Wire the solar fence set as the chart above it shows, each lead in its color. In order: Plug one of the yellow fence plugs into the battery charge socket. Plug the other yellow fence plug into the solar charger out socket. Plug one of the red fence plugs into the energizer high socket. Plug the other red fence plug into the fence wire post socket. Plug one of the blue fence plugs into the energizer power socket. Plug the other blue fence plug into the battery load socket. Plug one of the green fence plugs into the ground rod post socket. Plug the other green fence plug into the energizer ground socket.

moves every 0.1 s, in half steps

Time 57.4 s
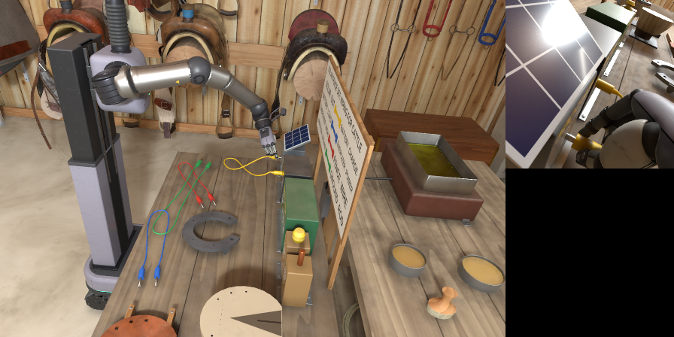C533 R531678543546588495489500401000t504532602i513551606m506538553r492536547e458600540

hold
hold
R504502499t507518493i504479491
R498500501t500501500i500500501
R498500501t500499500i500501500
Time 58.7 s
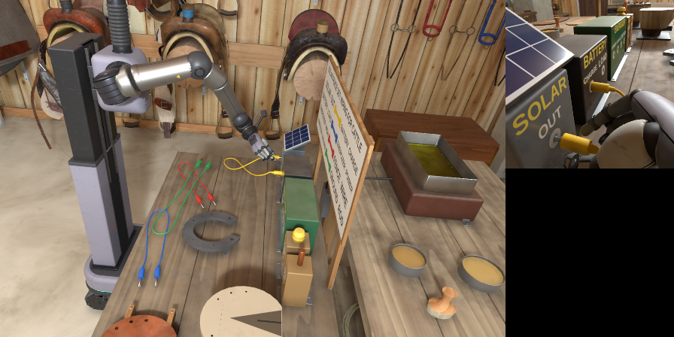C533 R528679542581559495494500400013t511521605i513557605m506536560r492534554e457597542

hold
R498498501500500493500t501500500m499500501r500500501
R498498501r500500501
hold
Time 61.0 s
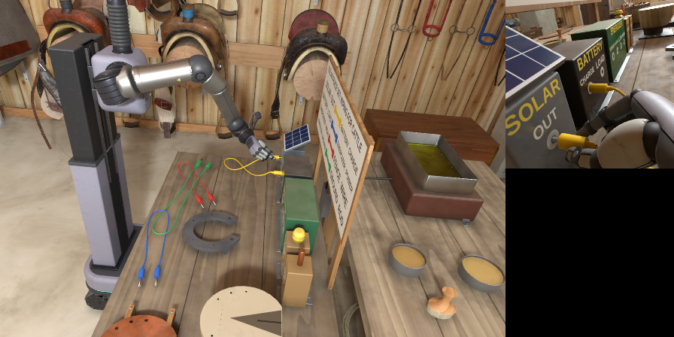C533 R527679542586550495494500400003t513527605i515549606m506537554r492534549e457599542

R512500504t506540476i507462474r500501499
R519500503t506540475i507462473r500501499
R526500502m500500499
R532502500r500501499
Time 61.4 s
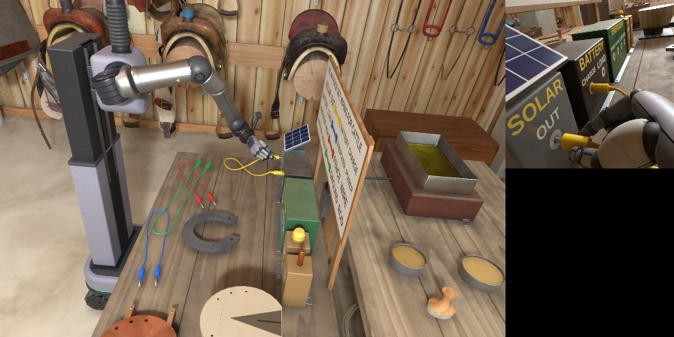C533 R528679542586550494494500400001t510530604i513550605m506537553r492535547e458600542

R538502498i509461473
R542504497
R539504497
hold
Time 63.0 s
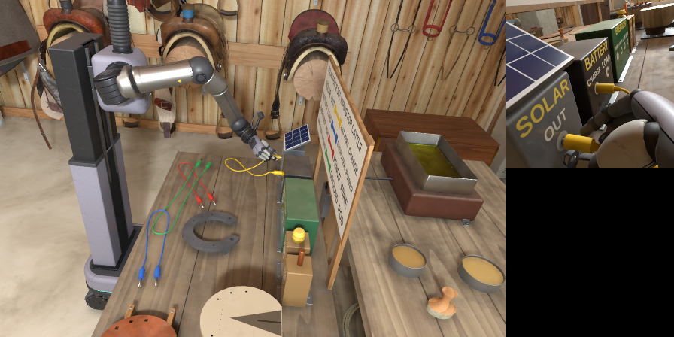C533 R529679542586550495494500400012t514522604i513557605m505537561r492534555e458600542

R489500498t500499500i500501500
hold
Rt499501500i500499500
hold
Rt499504500i500497500r500500499
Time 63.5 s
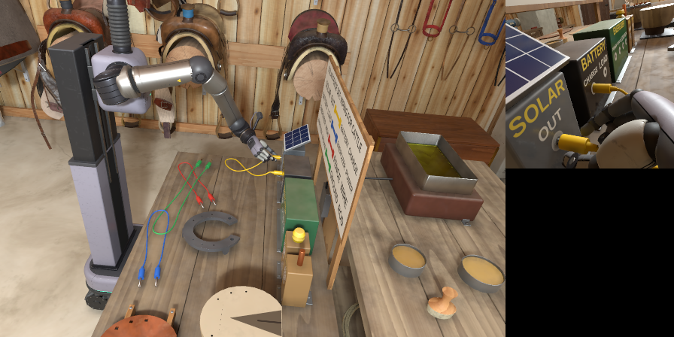C533 R529679542586550495494500400012t513522604i513557605m506536562r492534558e458600541

Ri500496500r500500498
Rt500504500
Rt500504500i500496500
Rt500499500i500496500
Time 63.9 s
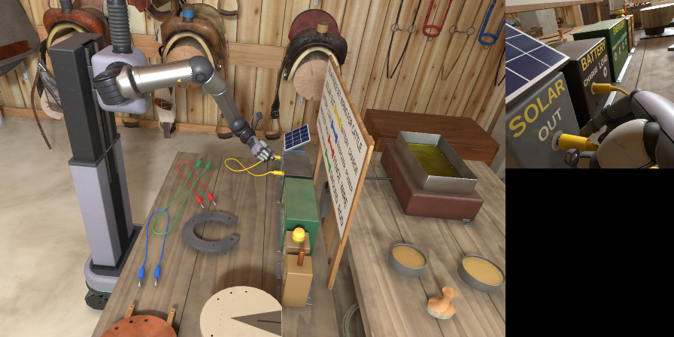C533 R529679542586550495494500400007t513525605i513553605m506536562r492534556e458600541

Ri500496500
Ri500496500
Ri500496500
Rt500504499i500497499r500500499
Rt501510498i501492497m500500498r500500498
Rt501515496i502487495m500500497r500500497
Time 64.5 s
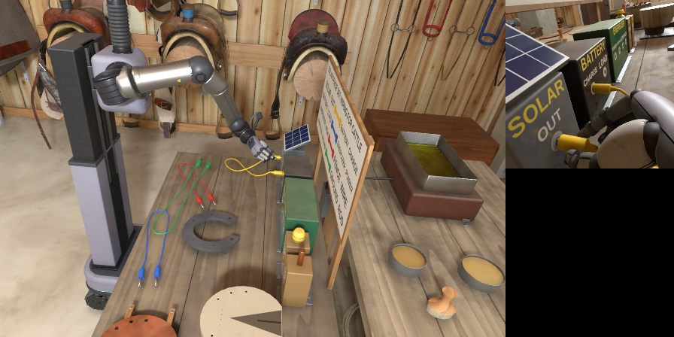C533 R529679542586550495494500400005t513525604i513549605m506536562r492534555e458600541

Rt501515496i502487495
Rm500500497r500500498
Rr500500498
Rm500500497r500500498
Rr500500498
hold
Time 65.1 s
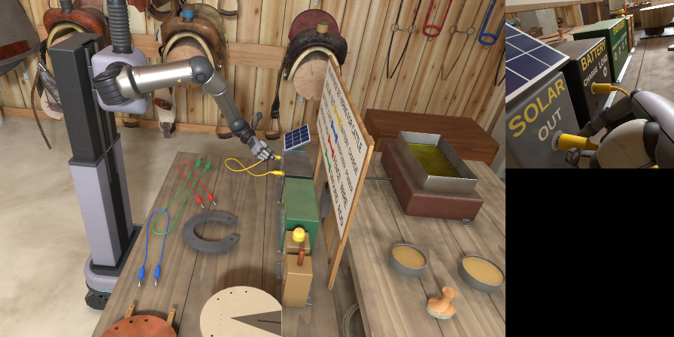C533 R529679542586550495494500400004t512527604i513549605m506537556r492534550e458600541

Rm500500498r500500498
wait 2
R501500502t503524490i504477489m500501499r500501499
R505500504t506536480i508466478
R510500503t507540475i509463473m500501499
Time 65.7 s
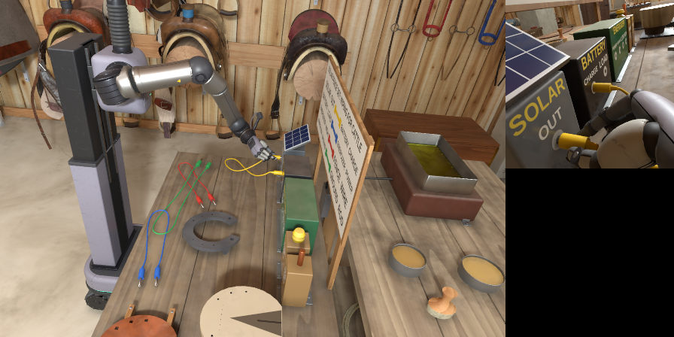C533 R529679542586550495494500400002t512528604i514548605m506538554r492535548e458600542

R514498502i509462472r500501499
R518498502m500500499
R524500500t507538476
R529500499t507537477i510461471r500501499
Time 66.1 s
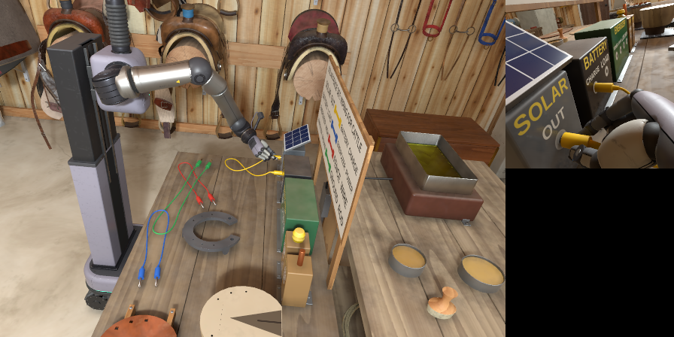C533 R530679542586551494494500400002t511530603i513550605m506538553r492536548e458601542

R530500498
R526500499
R522500500t507538476i509461472
R516500499
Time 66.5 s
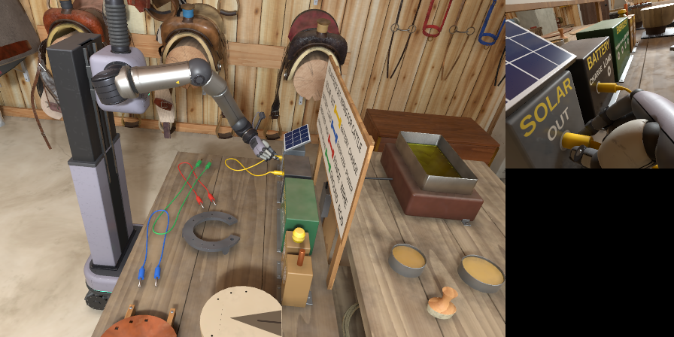C533 R531679542586551494494500400001t510530603i513550605m506538553r492536547e458602542

R508500497
hold
hold
hold
Rt506530484i507468481
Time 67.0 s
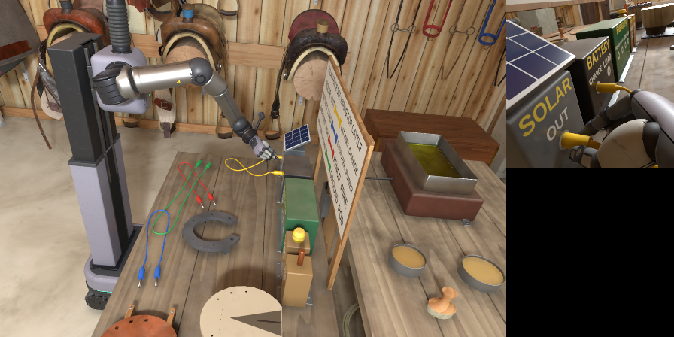C533 R531679542586550494494500400002t511529603i513550605m506538553r492536547e458601541

Rt502511496i502488496
Rt500499500i500501500
Rt500498500i500502500
Rt500498500i500503500
Rt501497500i500504500
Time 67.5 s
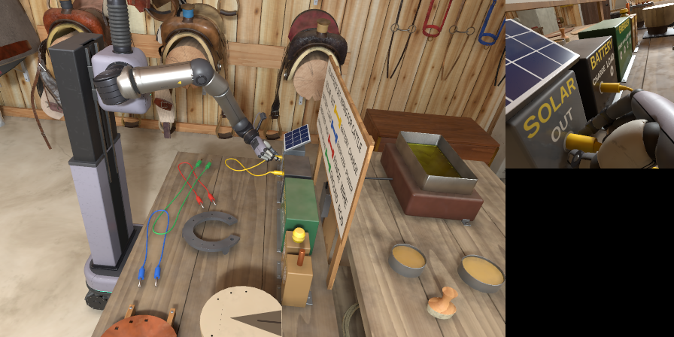C533 R532679542586550495494500400007t510526603i513553605m506538553r492536547e458602541

Rt502493500i500507500m500498503r500498504
Rt502493501m500499506r500497507
R498498501t501495501m500499506r500498509
Rt501498501m499500505r500500509
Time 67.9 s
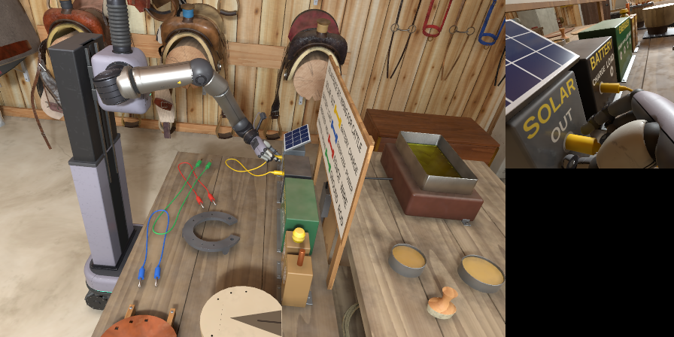C533 R532679542586550495494500400016t512519604i513559605m506536559r492533554e458602541

Rm499500502r500501507
Rm499500503r499501505
R499498498t500501500m500500503
R497490500m500501503
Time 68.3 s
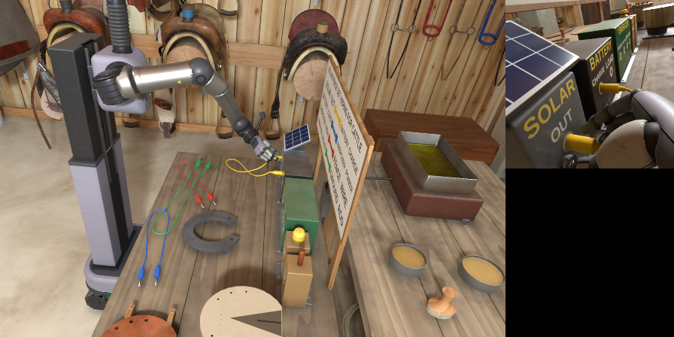C533 R532679542586550495494500400016t513519605i513559605m505536561r491534559e458601541

R492480499m500501503r500500501
R480464499r501500500
R465450502m500501500r501500498
R455444505m500500499r500500497
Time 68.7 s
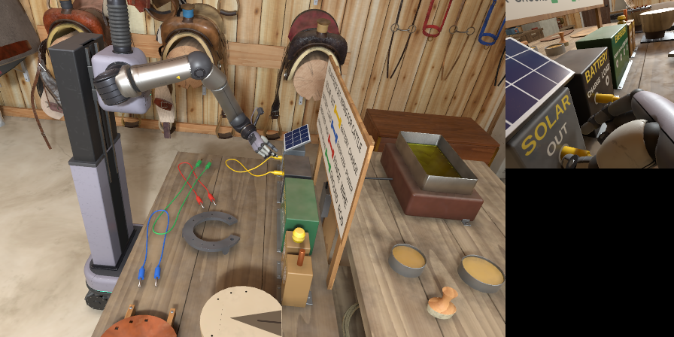C533 R528673542586550495494500400016t513520605i513559605m505537563r492534558e457596541

R450446506r500500497
R456458504
R468468503
R481482501
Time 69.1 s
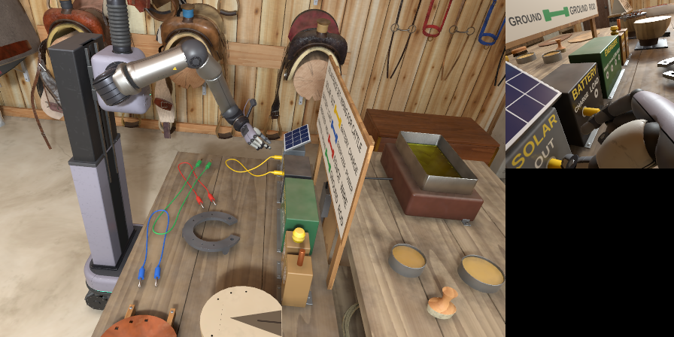C533 R521666542586550495494500400016t513520605i513559605m505537562r492534556e454587540

hold
hold
hold
B500499500
B500491500
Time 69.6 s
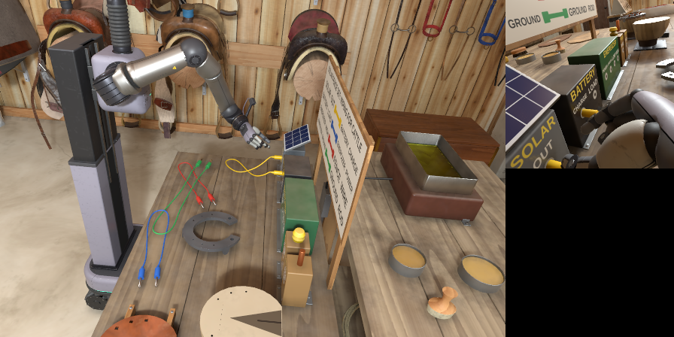C533 R521665542586550495494500400016t513520605i513559605m505537562r492534556e453586539

B500476499
B499459499
R498500490502500499500 B499448499
B499445499
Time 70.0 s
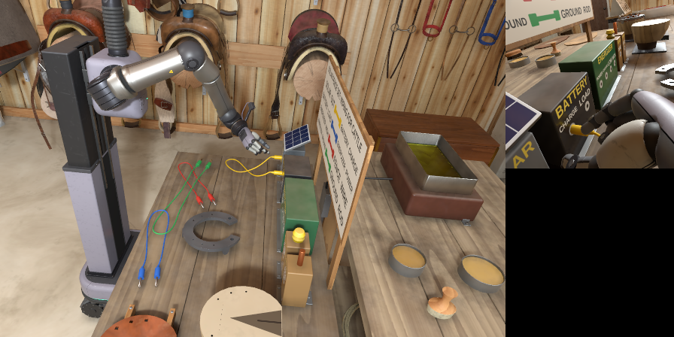C533 R520665528586550494494500400016t513520605i513559605m505537562r492534556e452586525

B500450499
B500461499
B500477499
hold
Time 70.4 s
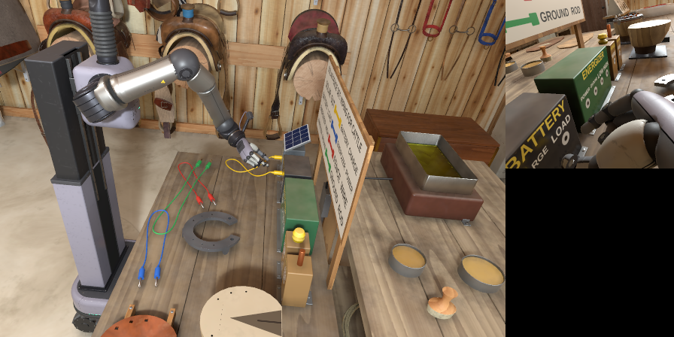C533 R518666510586550495494500400016t513520605i513559605m505537562r492534556e451586508

hold
hold
hold
hold
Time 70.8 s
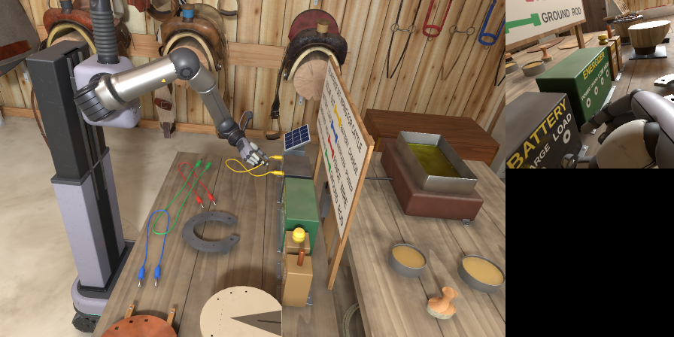C533 R518665512586550494493500400016t513520605i513559605m505537562r492534556e451586509

hold
hold
hold
hold
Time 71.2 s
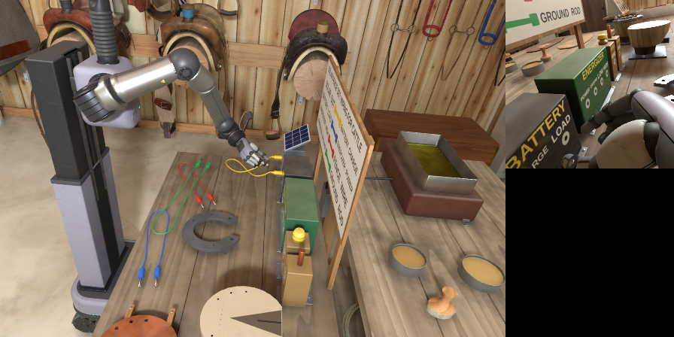C533 R518665511586550494493500400016t513520605i513559605m505537562r492534556e451586509

hold
R486492498501502502500
R469488495504504502500
R450490491510512507500
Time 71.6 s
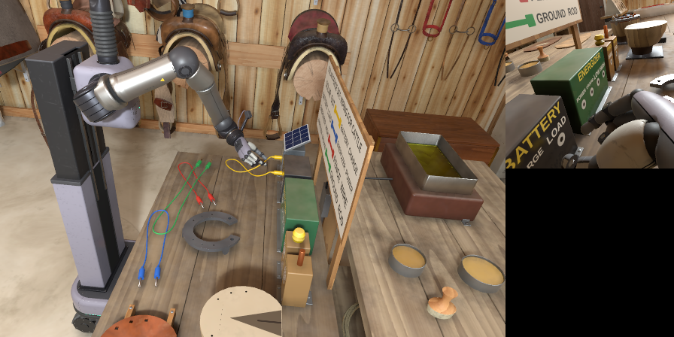C533 R516664511586551494492501400016t513520605i513559605m505537562r492534556e450584508

R436496489518520514500
R430502488522528521500
R430504488525532524500
R430506488522536528500
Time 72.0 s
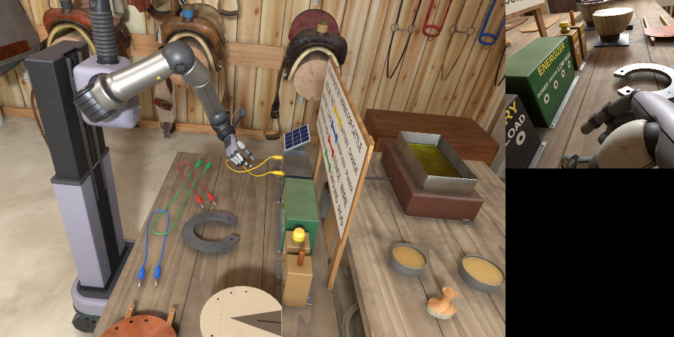C533 R504665508578562488475512404016t513520605i513559605m505537562r492534556e448579502

R433504489518538529500
R434504490513538532500
R437504491510540532500
R438506492509540530500
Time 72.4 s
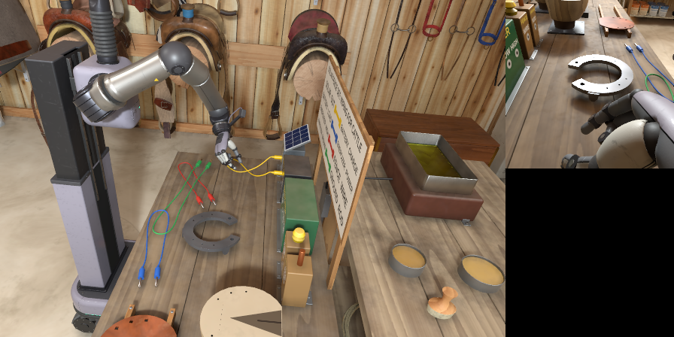C533 R492667506561576477452513413016t513520605i513559605m505537562r492534556e448578496

R437508491508542529500
R437508491505544528500
R436510489503544525500
R436514489503546522500
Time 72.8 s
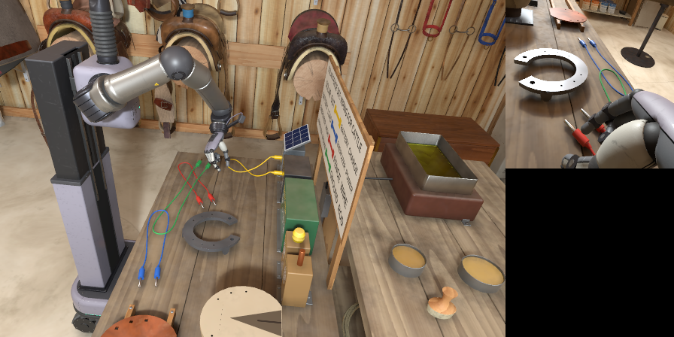C533 R480669503541585467430506429016t513520605i513559605m505537562r492534556e449580493

R435520487503546518500
R440530484502546513500
R447540481500542510500
R466546480499530506500
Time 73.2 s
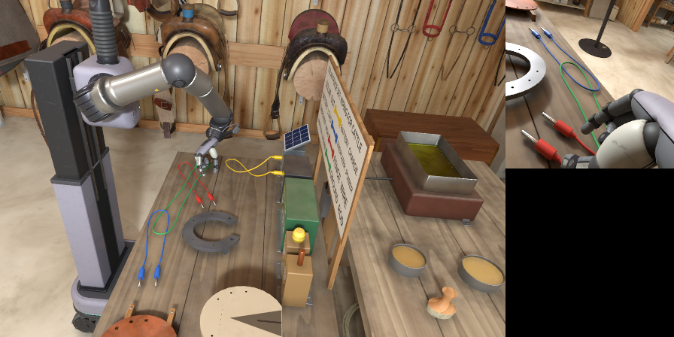C533 R470674500524588459413501450016t513520605i513559605m505537562r492534556e450584489

R483546483500516503500
R493532490
hold
hold
